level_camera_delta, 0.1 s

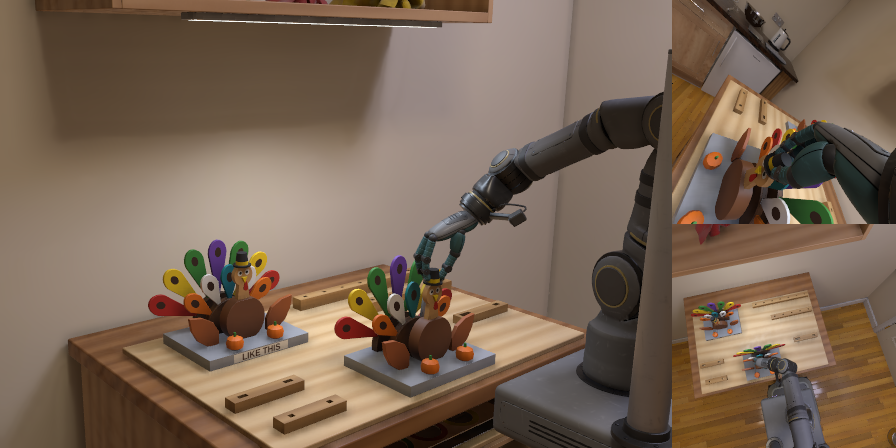R 185 397 1304, -11 99 0, -98 -11 -18, 14, tips 11 35 104, 19 62 107, 2 60 108. Base. Camera 1464, 0 23 97, 100 -2 0

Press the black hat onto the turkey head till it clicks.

R501503500500500500486t503523489i498487496m501488496 B500500500
